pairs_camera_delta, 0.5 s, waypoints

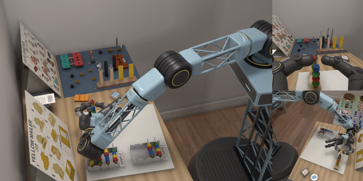R -202 63 1635, -6 -63 77, 100 -3 5, 15, tips 0 -21 157, 30 125 157, 0 18 160, -30 125 157. Camera 1228, 0 -77 -63

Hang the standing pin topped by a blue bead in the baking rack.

position x=-1 y=-5 z=+7 rotation rx=+0.0 ry=+0.0 rz=+0.0 grip=-2 thumb thumb_x=+0 thumb_y=+1 thumb_z=+1 index index_x=+0 index_y=+0 index_z=-1 middle middle_x=+0 middle_y=-2 middle_z=+0 ring ring_x=+0 ring_y=+0 ring_z=+0
